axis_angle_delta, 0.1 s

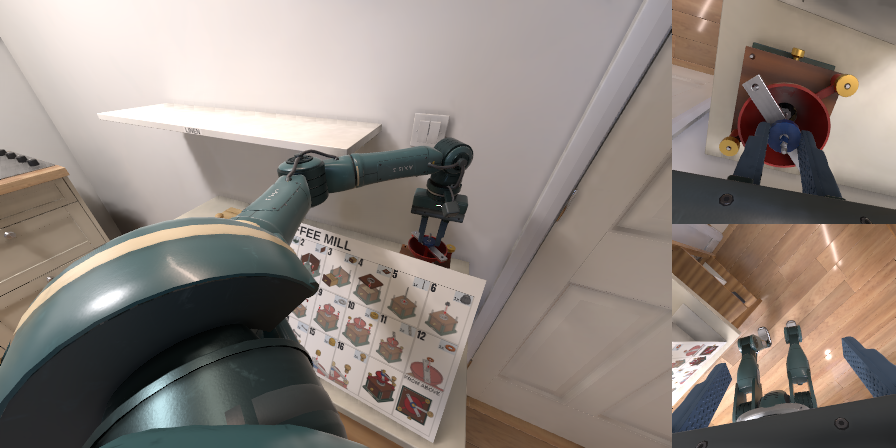R 391 -143 418, 0 0 -100, 0 -100 0, 110. L 534 353 184, 0 -1 -100, -57 82 -1, 29. Base. Head 57 34. Camera 77 74 556, 45 69 -56, 84 -54 0

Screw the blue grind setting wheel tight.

right position: 0.1 0.0 0.0
left position: 0.0 0.0 -0.3; rotation: 0.00 -0.01 -1.00 28.2; gripper: 0.0
base: 0.0 0.0 0.0
